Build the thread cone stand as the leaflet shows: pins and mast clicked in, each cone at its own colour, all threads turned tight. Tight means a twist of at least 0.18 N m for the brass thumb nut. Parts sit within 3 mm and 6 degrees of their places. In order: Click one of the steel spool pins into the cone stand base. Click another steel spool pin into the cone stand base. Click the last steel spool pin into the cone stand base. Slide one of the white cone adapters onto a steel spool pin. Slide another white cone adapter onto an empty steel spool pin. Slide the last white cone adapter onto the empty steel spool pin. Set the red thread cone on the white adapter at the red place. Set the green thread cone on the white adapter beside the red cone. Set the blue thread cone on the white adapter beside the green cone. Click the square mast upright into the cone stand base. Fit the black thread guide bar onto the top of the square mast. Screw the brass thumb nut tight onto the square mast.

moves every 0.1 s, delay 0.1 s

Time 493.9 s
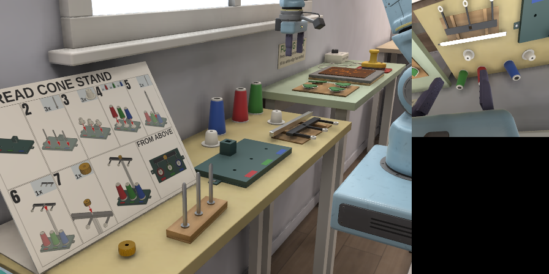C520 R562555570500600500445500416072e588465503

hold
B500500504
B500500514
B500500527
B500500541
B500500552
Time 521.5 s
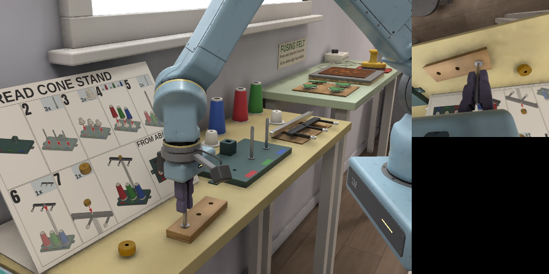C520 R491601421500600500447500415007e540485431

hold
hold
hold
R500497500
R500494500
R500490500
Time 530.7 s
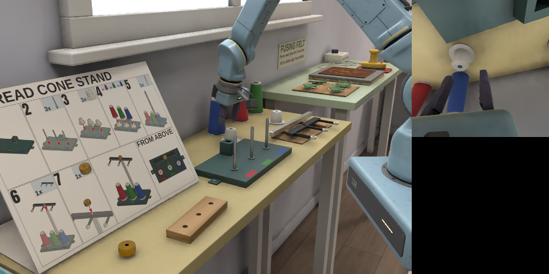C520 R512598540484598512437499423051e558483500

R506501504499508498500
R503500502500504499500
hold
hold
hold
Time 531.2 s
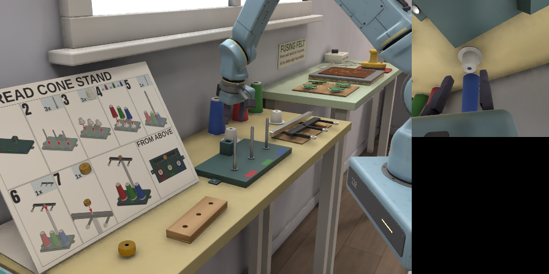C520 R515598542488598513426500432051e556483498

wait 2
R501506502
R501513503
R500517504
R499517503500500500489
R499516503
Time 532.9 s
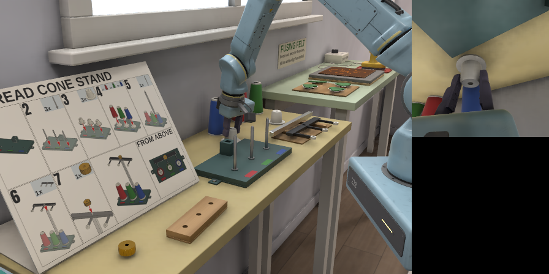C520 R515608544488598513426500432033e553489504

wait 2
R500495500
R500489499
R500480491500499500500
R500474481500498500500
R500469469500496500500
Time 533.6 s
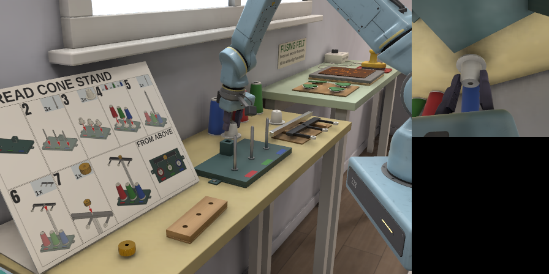C520 R515601542488598513427500431033e554486501

R500469460500494499500
R500472455500494499500
R500475452499494500500
R500479450499494500500
R500484449500494500500
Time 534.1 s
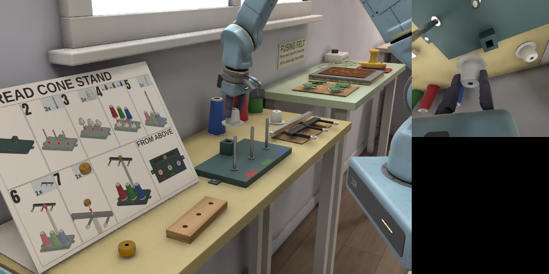C520 R515587521487598512434500425033e561471483

R500486448500494500500
R500486449500494500500
R500486449499494500500
R500488451499494500500
R500496467500496500500
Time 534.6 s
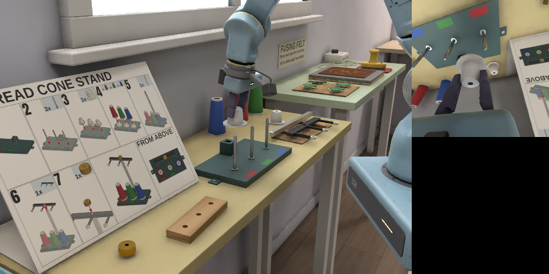C520 R515578490485598510444500417033e568463465

R500505483500498499500
R500506494
R500503498
R500501499
hold
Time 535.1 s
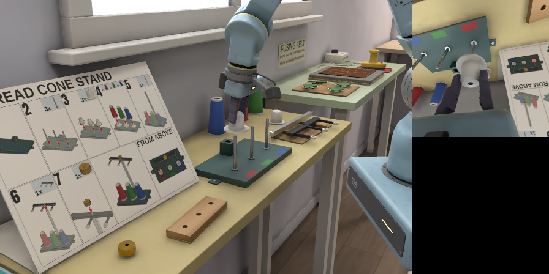C520 R516579482486599509446500416033e569462460

hold
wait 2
R499503500500500501500
R499507501
R499510501499500501500
R499510500
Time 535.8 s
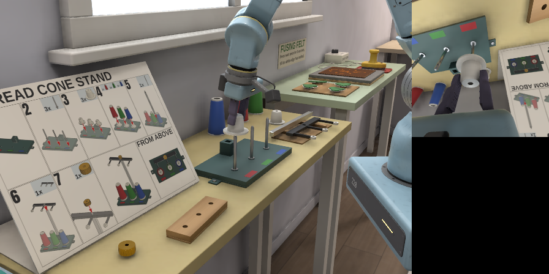C520 R515580482485598509446500416033e567463461

R500512499
R500516499
R500522500
R500527500
R500528500
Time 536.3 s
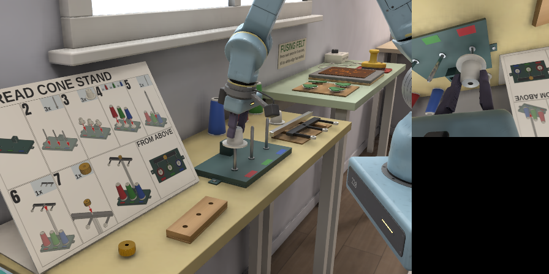C520 R515589482484598508446499416033e561467463

R500526500
R500520500
R500514500
R500509500
R500506500
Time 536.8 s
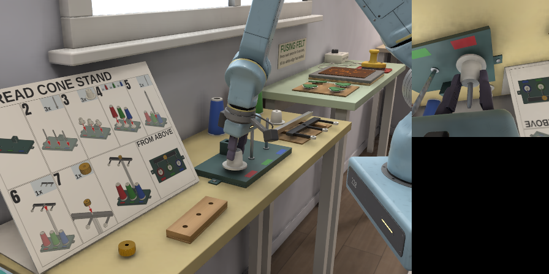C520 R515601482484598508446499416033e551474467

hold
hold
R500500500500500500518
hold
hold
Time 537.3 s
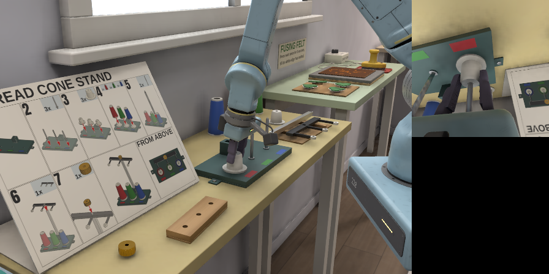C520 R515603482484598508446499416037e549475467

hold
hold
hold
R500497499
R500493498
R501487497
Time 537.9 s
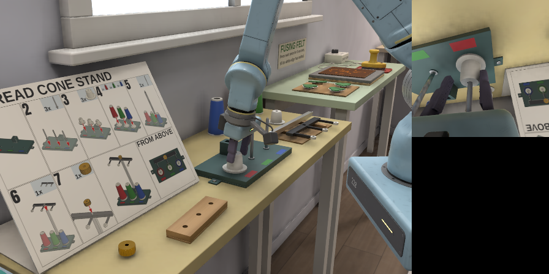C520 R515602482484598508446499416051e550475467

R500482497
R493474500
R487470507499500499500
R492476524499500498500
R501486542499500498500e513497528
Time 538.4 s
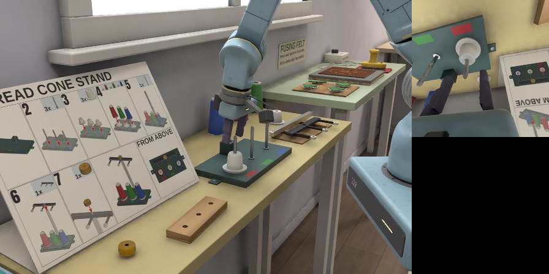C520 R512589484485599508446499416051e558469464

R510494549499500498500e511500535
R515497549499500498500
R518500549499500498500
R518501550499500498500
R518501550499500498500
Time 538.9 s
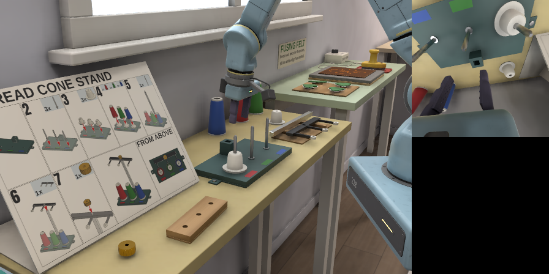C520 R518587507489599506446499416051e564469480

R518501549499500498500
R520501549
R521502547499500498500
R521503547
R521505548499500498500
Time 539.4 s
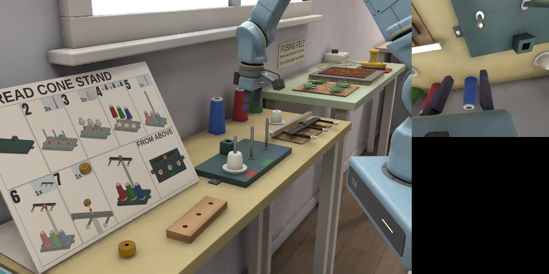C520 R529587537493600504446499416051e570473497

R522505547499500498500
R523505545
R524505547499500498500
R523505547
R522505547499500498500
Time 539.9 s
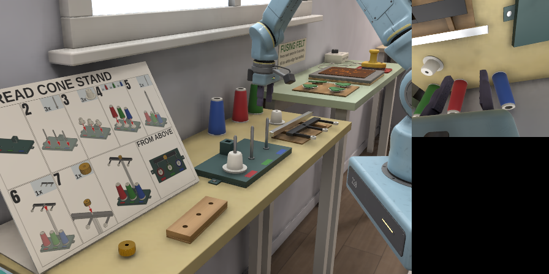C520 R542590563496600501447499415051e575480512

R523505546
R523506546500500498500
R521507542
R514512528500500499500
R507515513
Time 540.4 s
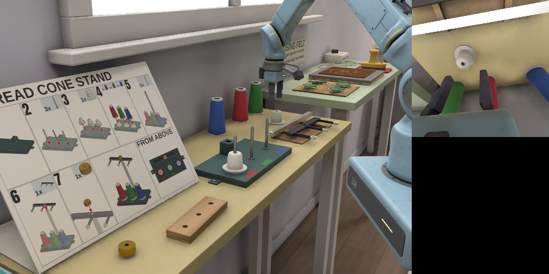C520 R554594587499600500447500415051e581492527

R502512504
R501506502500500500500
hold
hold
hold
hold
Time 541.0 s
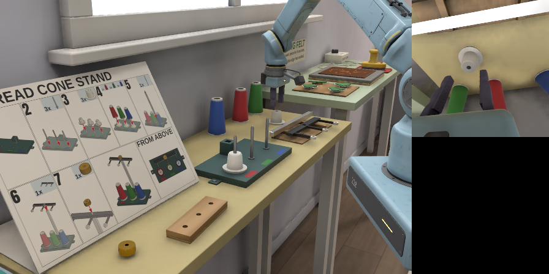C520 R555598589499600500447500415051e581496530

hold
R502510501
R503519501500500499489
R503522502
R502520502
R501512502
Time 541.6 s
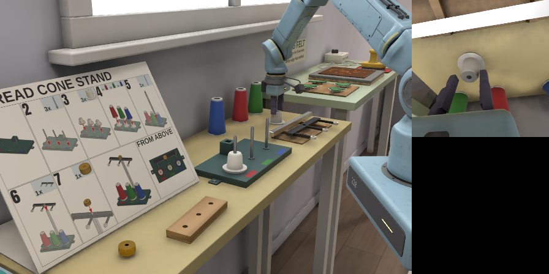C520 R556606590500600500447500415040e580500533

hold
hold
R500499500500501500490
R500500500
hold
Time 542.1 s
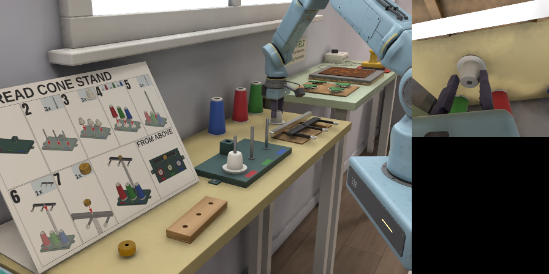C520 R556608590500600500446500416036e580502534

hold
hold
R500500500500499500495
hold
hold
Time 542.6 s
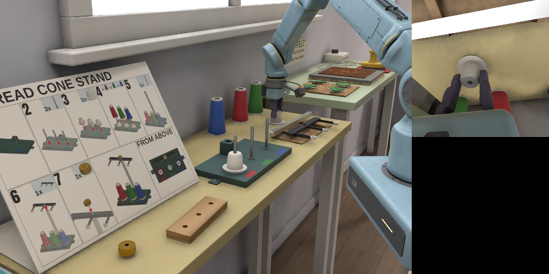C520 R556608590500600500447500415034e580502534

R500495500
R500489498
R497483490
R493479480
R489478468
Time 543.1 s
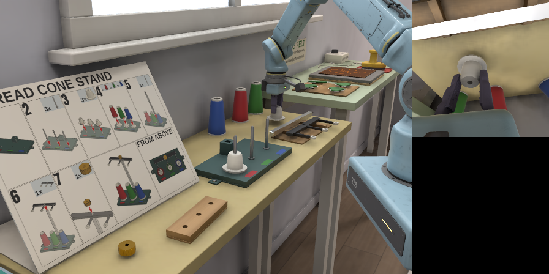C520 R555602587500600500447500415034e580498532

R487479459
R485480455
R485479454
R486480455
R485480455
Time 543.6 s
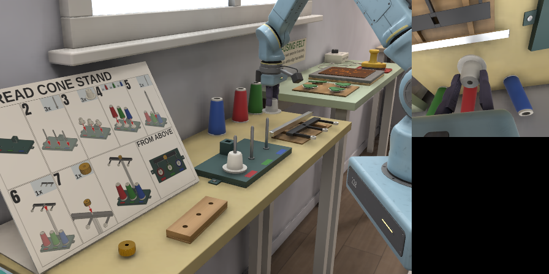C520 R548590565500600500447501415034e577482516

R485481454
R485482454
R485484453
R484487453
R484490452
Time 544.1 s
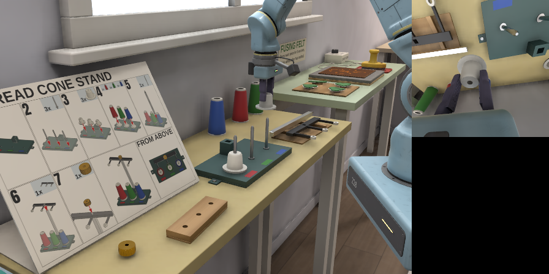C520 R539581539500600500447500415034e576470498

R484492452
R484494451
R484495452e500492477
R484496452
R485497455
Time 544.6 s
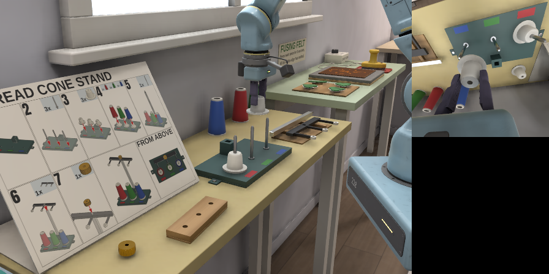C520 R531577515500600500447500415034e575464482

R490502469
R495507485499500500500
R498507495
R499503498
hold
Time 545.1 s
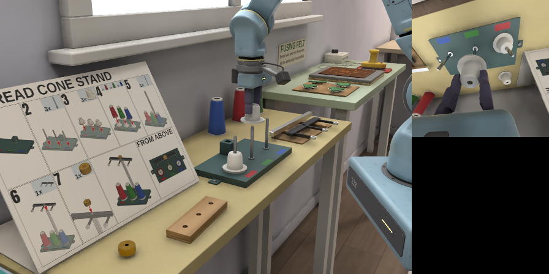C520 R527579500500600499447500415034e572463476

hold
hold
R500500500
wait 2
R500504500
R501508500
R501510500
R500510500
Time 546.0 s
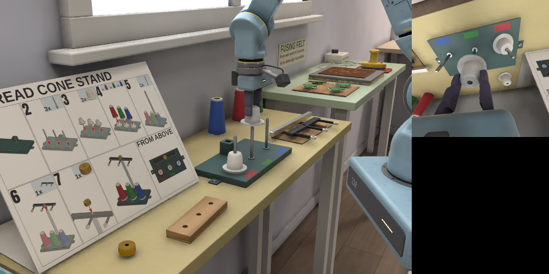C520 R527580500500600499447500415034e571464477

R500513500
R500517500
R500523500
R499526500
R500528500
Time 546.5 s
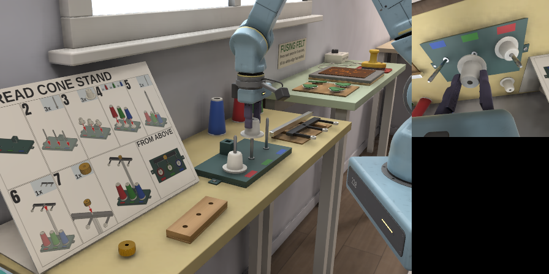C520 R527589500500600499447500415034e565468480

R500526500
R500521500
R500515500
R500508500
R500505500
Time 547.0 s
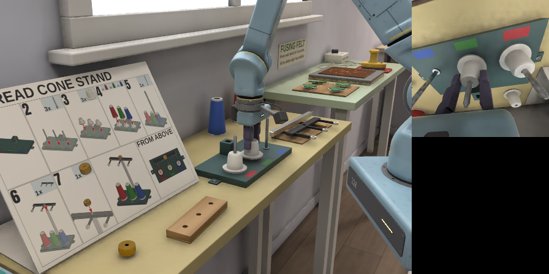C520 R527602500500600499447500415034e556475485

hold
R500501500
hold
hold
R500501500500500500518
hold
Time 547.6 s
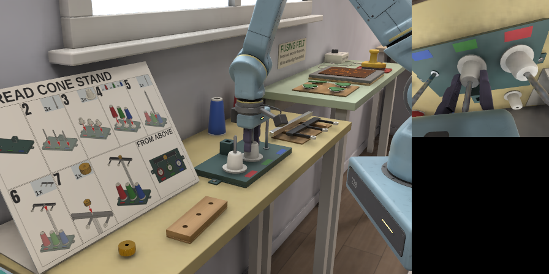C520 R527603500500600500447500415034e555476485

hold
hold
hold
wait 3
R500496500
R499492499
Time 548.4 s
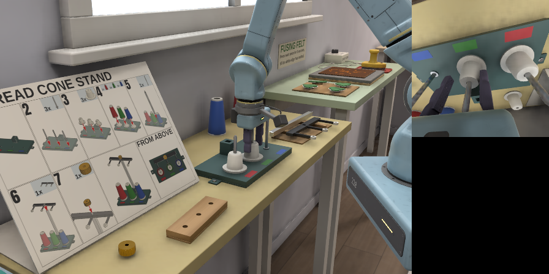C520 R527603500500600500447500415052e555476486

R499487498
R497484498500499501500
R489483498501495502500
R480486499501490503500
R475492499501485505500
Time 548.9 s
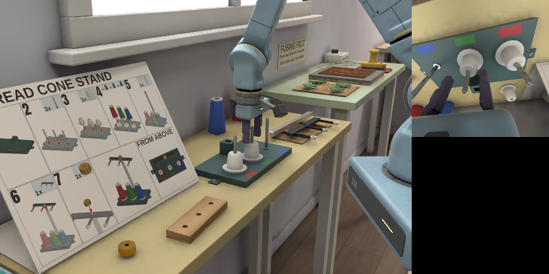C520 R524596499498600500449499414052e560472482

R473496502501484506500
R471499502501483506500
R471500501501483506500
R472499501501483506500
R472498501501484506500
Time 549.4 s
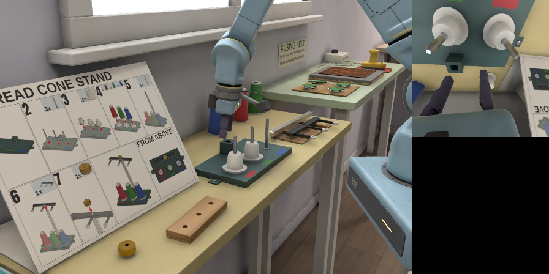C520 R511594500490599500475497403052e558474486

R471499501501484506500
R471499501502483506500
R472500501501484506500
R472501500501484505500
R479508501501489504500
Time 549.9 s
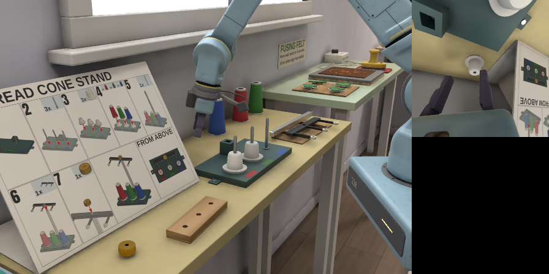C520 R494593500478598497510499400052e556479492

R487513499500494503500
R493510500500498501500
R497505500
R499501499500500500500
R500501500
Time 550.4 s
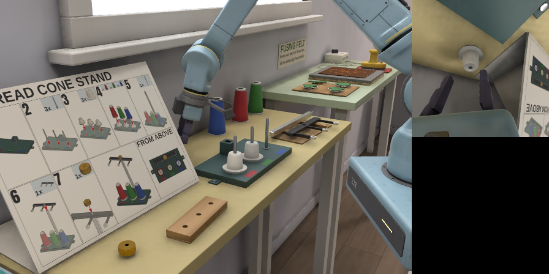C520 R487597500475597495521500402052e552485496

hold
hold
hold
R499506501
R497512501
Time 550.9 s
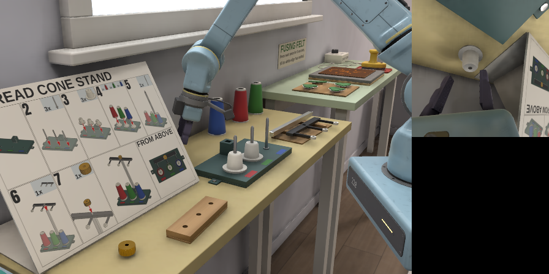C520 R486598500475597495521500402052e551485496

R495517501
R495518501500499501489
R496517501
R496513502500500500500
hold
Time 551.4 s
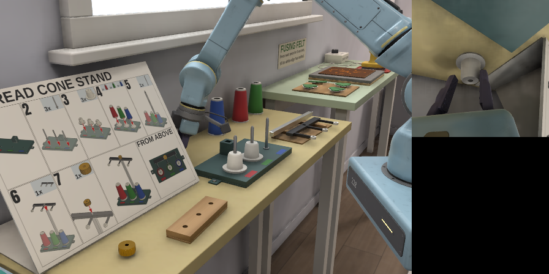C520 R484607500474597494522500402041e547491498

R499502500
R500500500500500500490
hold
hold
R500500500500500500494
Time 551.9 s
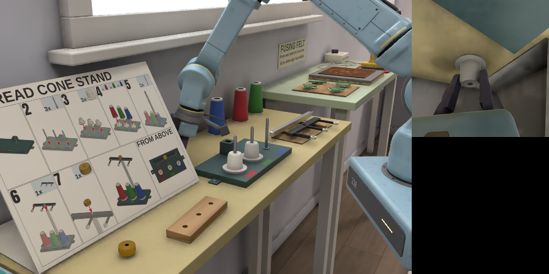C520 R484608501475597494522500402034e545492498

hold
hold
R500495500
R502489501
R508479502
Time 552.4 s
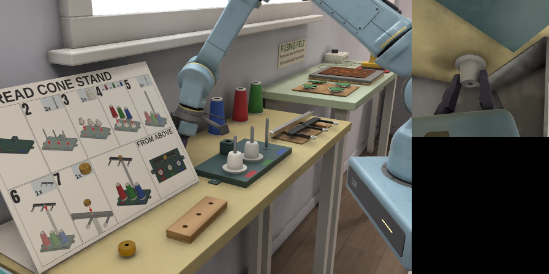C520 R484606501475597494522500402034e546492498

R516471504
R526465507
R534464510
R539468511
R543473512
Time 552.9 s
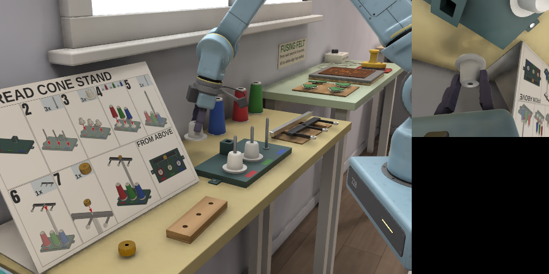C520 R497589504474597495522500402034e560479498

R547478514
R549484514
R549489514
R551490515
R550491515
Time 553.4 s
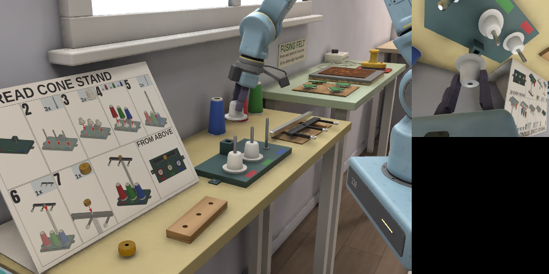C520 R523579512474596494522500402034e584468498

R547492513
R532499509
R516506505
R507507502
R503503501
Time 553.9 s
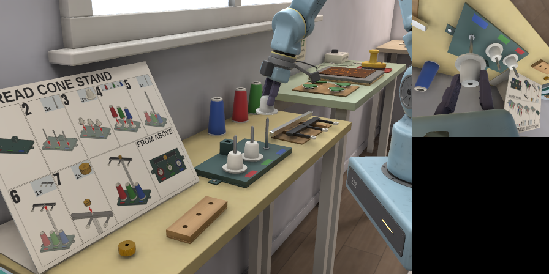C520 R541578517474596494522500402034e599464499

hold
hold
hold
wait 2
R500504500
R500508499500500501500
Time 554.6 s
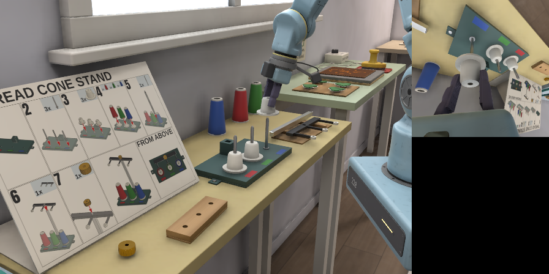C520 R541579518474597494522500402034e599464499

R500509499
R500509500
R499512500
R500517500
R500523500
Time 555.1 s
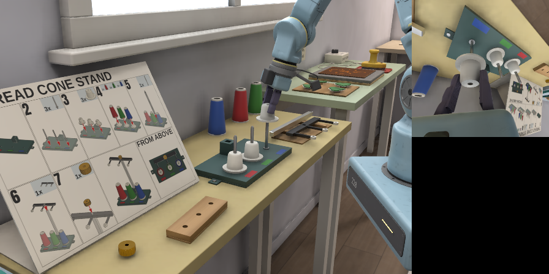C520 R541584517474596494522500402034e597467503

R500526500
R499528500
R500526500
R500521500
R500515500
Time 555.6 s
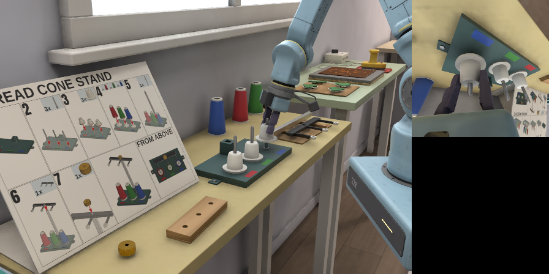C520 R541598517474596494522500402034e589475512

R500509500
R500505500
hold
hold
R500500500500500500518
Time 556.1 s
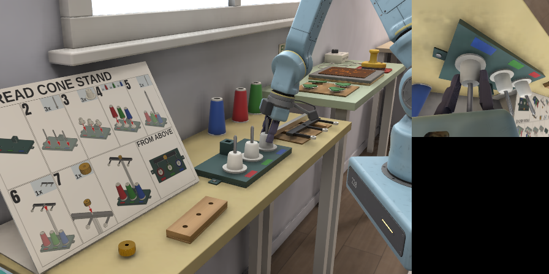C520 R541603517474596494522500402034e585478514

hold
hold
hold
hold
hold
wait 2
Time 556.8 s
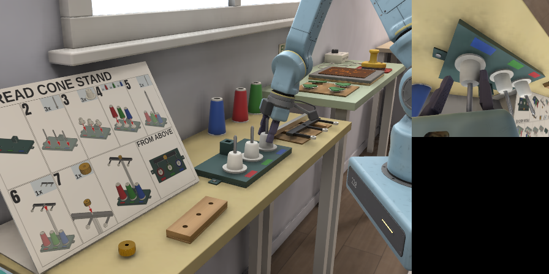C520 R541603517474596494522500402052e585478514

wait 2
R501497500
R502493500
R504488499
R507483498500501500500
R518479501500504501500
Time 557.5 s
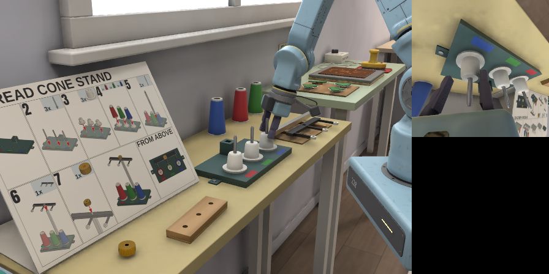C520 R542599517474596494522500402052e588476513

R527478507500508503503
R522484525500512504500
R510492543501515505504
R500497553501516505500
R495497555501516505500
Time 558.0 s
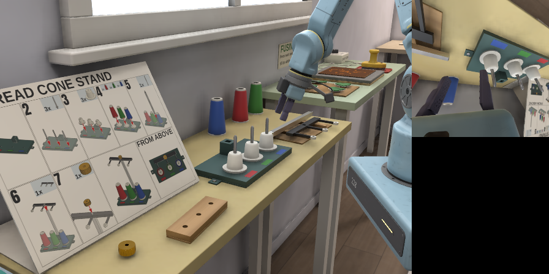C520 R551591531467594502501502400057e604471511

R490495555501515505500
R487492554501514505500
R485488553501515505500
R483485552501515505503
R482482550501515505500
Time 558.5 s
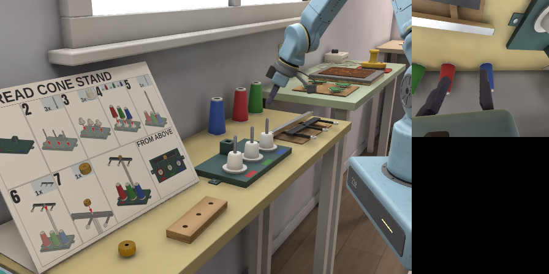C520 R546587558461591512475502403057e607477519

R482481549501515505500
R480480550501514505500
R481483546501513505500
R485495533501509503500
R488506519501505501500
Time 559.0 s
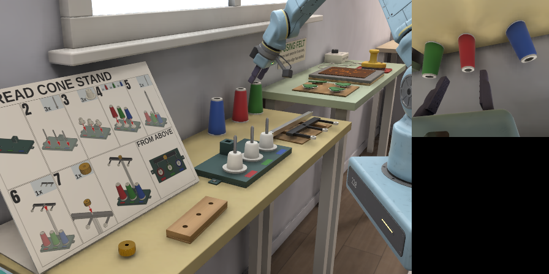C520 R535577587457587525448499414060e600482523

R493508508
R497504503
hold
hold
hold
